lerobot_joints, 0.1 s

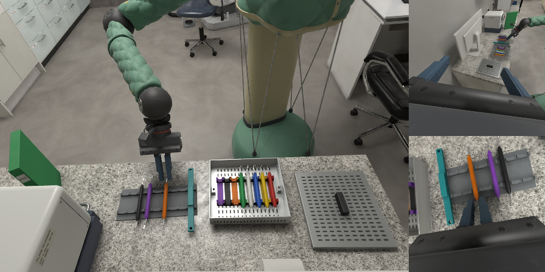R joints -43 59 34 121 48 -59 -151, 530 -687 37, 55 -14 -82, -25 -97 0, 12. L joints 53 26 -23 102 96 -79 131, 810 67 444, 10 -92 -37, -95 2 -31, 110. Torso joints 696. Base. Camera 955 -644 643, -65 13 -75, 28 96 -8
{"right_j1.pos": -43.1, "right_j2.pos": 58.7, "right_j3.pos": 33.8, "right_j4.pos": 120.6, "right_j5.pos": 47.6, "right_j6.pos": -59.0, "right_j7.pos": -150.5, "right_grip.pos": 11, "left_j1.pos": 53.5, "left_j2.pos": 26.1, "left_j3.pos": -23.3, "left_j4.pos": 101.7, "left_j5.pos": 95.7, "left_j6.pos": -79.1, "left_j7.pos": 131.3, "left_grip.pos": 100, "t1.pos": 696.0, "forward.pos": 0.0, "left.pos": 0.0, "turn_left.pos": 0.0}

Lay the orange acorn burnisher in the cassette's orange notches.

{"right_j1.pos": -42.4, "right_j2.pos": 59.2, "right_j3.pos": 32.4, "right_j4.pos": 119.7, "right_j5.pos": 47.3, "right_j6.pos": -58.3, "right_j7.pos": -150.1, "right_grip.pos": 11, "left_j1.pos": 53.5, "left_j2.pos": 26.1, "left_j3.pos": -23.2, "left_j4.pos": 101.7, "left_j5.pos": 95.7, "left_j6.pos": -79.1, "left_j7.pos": 131.3, "left_grip.pos": 100, "t1.pos": 696.0, "forward.pos": 0.0, "left.pos": 0.0, "turn_left.pos": 0.0}
